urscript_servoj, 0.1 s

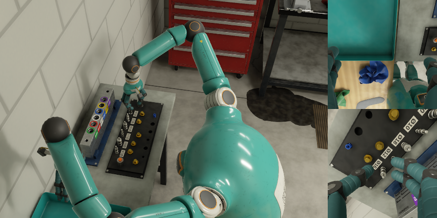R joints 144 84 -118 114 114 -75 4, 445 -272 123, 0 1 -100, 72 70 1, 26, tips 0 -22 145, 12 21 146, -12 21 146. L joints 137 74 -78 84 -62 115 -44, 469 257 335, 0 0 -100, 0 -100 0, 126, tips 0 75 145, 12 -74 147, -12 -74 147. Torso joints 428. Base. Camera 42 757 1305, 17 -65 -74, -97 -24 -1
servoj([2.5056, 1.4632, -2.0674, 1.9819, 1.9939, -1.3147, 0.0614]) # right
rq_move(202) # right
set_thumb([0.000, -0.022, 0.145]) # right
set_index([0.012, 0.021, 0.146]) # right
set_middle([-0.012, 0.021, 0.146]) # right
servoj([2.3989, 1.2945, -1.3684, 1.4711, -1.0845, 1.9995, -0.7611]) # left
rq_move(0) # left
set_thumb([0.000, 0.075, 0.145]) # left
set_index([0.012, -0.074, 0.147]) # left
set_middle([-0.012, -0.074, 0.147]) # left
set_torso([0.428])
set_base([0.000, 0.000, 0.0000])

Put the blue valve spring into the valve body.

servoj([2.4824, 1.6170, -2.0784, 2.1361, 1.9020, -1.3157, -0.2015]) # right
rq_move(201) # right
set_middle([-0.012, 0.022, 0.146]) # right
servoj([2.4009, 1.2939, -1.3681, 1.4703, -1.0851, 2.0009, -0.7607]) # left
